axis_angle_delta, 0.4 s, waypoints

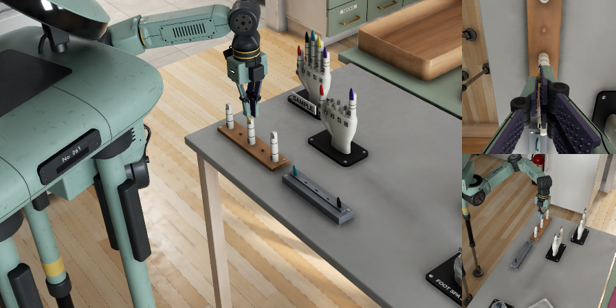R 649 -28 121, -2 1 -100, 94 -33 -2, 2. Base. Camera -509 -884 1034, 63 51 -59, 58 -81 -7

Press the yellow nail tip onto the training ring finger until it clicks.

position: 0.0 0.0 -1.2; gripper: 0.0
base: 0.0 0.0 0.0
